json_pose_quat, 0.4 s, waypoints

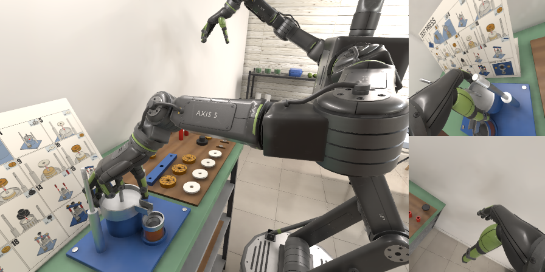R 548 -220 415, 0 0 -100, 100 0 0, 96, tips 15 -12 123, 21 106 124, 4 106 125, -13 107 122, -28 104 102. L 492 525 93, 0 1 -100, -82 -57 -1, 84, tips 15 2 125, 24 -97 127, 6 -95 126, -10 -43 56, -22 -42 51. Base. Camera 193 816 416, 32 -85 -41, -93 -37 4
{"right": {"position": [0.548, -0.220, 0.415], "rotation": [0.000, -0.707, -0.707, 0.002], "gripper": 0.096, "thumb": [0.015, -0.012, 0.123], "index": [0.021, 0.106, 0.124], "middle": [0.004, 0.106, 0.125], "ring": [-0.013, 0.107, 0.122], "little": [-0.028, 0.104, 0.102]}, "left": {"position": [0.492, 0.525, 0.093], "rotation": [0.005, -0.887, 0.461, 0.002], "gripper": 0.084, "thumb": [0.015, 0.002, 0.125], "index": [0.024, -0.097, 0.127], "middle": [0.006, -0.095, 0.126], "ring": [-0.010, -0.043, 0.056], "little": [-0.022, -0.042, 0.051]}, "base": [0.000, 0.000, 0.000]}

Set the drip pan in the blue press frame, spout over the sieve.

{"right": {"position": [0.547, -0.221, 0.415], "rotation": [0.000, -0.707, -0.707, 0.001]}, "left": {"position": [0.492, 0.524, 0.088], "gripper": 0.069, "thumb": [0.016, -0.012, 0.126], "index": [0.023, -0.091, 0.128], "middle": [0.006, -0.086, 0.126]}}
